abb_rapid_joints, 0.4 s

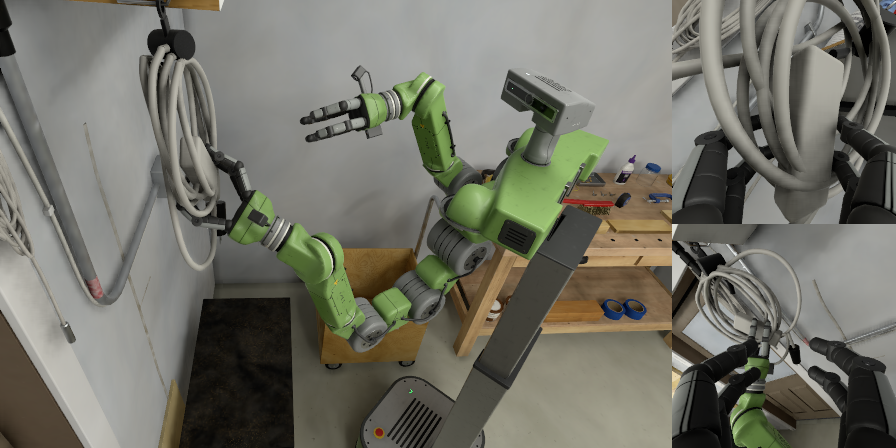R joints -65 61 70 21 23 -84 151, 371 418 1088, 44 89 -16, 68 -44 -58, 56, tips 18 -36 146, 18 36 146, -18 36 146, -18 -36 146. L joints 71 32 44 85 68 -59 128, 411 683 1058, 79 42 44, 11 -81 58, 71, tips 19 61 145, 18 -25 146, -18 -11 146, -18 48 147. Torso joints 839. Camera -133 1028 1499, 44 -63 -64, -77 -63 9
T_ROB_R: MoveAbsJ [-65.3,60.6,70.0,21.2,22.6,-83.7,151.0], vmax, fine, tool0;
T_ROB_R: g_MoveTo 55.8;
T_ROB_R: Set_thumb [18.2,-35.7,146.5];
T_ROB_R: Set_index [18.4,36.1,146.3];
T_ROB_R: Set_middle [-18.4,36.1,146.3];
T_ROB_R: Set_ring [-18.4,-36.2,146.4];
T_ROB_L: MoveAbsJ [70.9,31.8,44.1,84.6,68.0,-58.8,128.4], vmax, fine, tool0;
T_ROB_L: g_MoveTo 70.6;
T_ROB_L: Set_thumb [19.1,61.5,144.8];
T_ROB_L: Set_index [18.4,-25.2,145.8];
T_ROB_L: Set_middle [-18.4,-10.6,145.7];
T_ROB_L: Set_ring [-18.4,48.0,146.6];
Set_torso [839.1];

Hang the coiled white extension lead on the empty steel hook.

T_ROB_R: MoveAbsJ [-65.3,61.0,69.5,21.0,22.4,-83.4,150.9], vmax, fine, tool0;
T_ROB_R: g_MoveTo 56.1;
T_ROB_R: Set_thumb [18.2,-36.0,146.9];
T_ROB_R: Set_index [18.4,36.5,146.3];
T_ROB_R: Set_middle [-18.4,35.8,146.3];
T_ROB_R: Set_ring [-18.4,-36.1,146.4];
T_ROB_L: MoveAbsJ [68.3,31.1,42.4,84.5,64.9,-53.4,125.6], vmax, fine, tool0;
T_ROB_L: g_MoveTo 56.2;
T_ROB_L: Set_thumb [18.8,22.5,142.9];
T_ROB_L: Set_index [17.4,12.7,130.7];
T_ROB_L: Set_middle [-18.4,24.5,126.6];
T_ROB_L: Set_ring [-19.4,15.6,144.4];
